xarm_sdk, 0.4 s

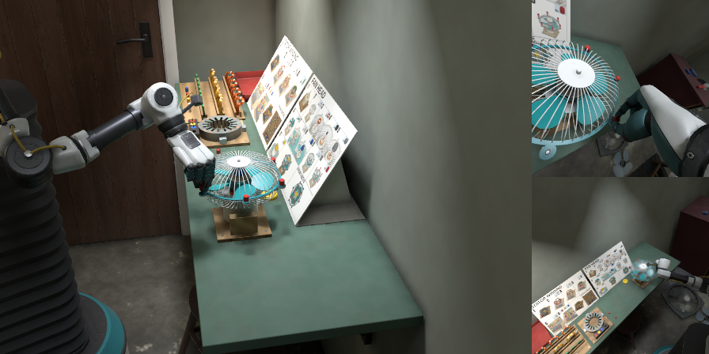R 402 -535 166, 0 2 -100, 32 -95 -2, 2, tips 15 34 124, 17 57 126, 6 45 63, -10 43 56, -22 42 51. Base. Camera -88 -1585 848, 47 73 -50, 84 -54 -1
arm.set_servo_cartesian([402.2, -535.2, 165.7, -179.0, -0.3, 18.6])
arm.set_gripper_position(17)
arm.move_thumb(15.1, 33.9, 123.9)
arm.move_index(16.6, 56.8, 125.7)
arm.move_middle(6.3, 45.0, 63.1)
arm.move_ring(-9.7, 43.1, 55.8)
arm.move_little(-21.8, 42.0, 50.6)
base.move(0.0, 0.0, 0.0)

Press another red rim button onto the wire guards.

arm.set_servo_cartesian([402.6, -535.5, 162.0, -179.1, -0.3, 18.6])
arm.set_gripper_position(0)
arm.move_thumb(16.6, 45.4, 120.2)
arm.move_index(17.8, 46.1, 122.3)
arm.move_middle(6.3, 44.5, 63.2)
arm.move_ring(-9.9, 42.4, 56.0)
arm.move_little(-21.2, 41.5, 51.0)
base.move(0.0, 0.1, 0.0)
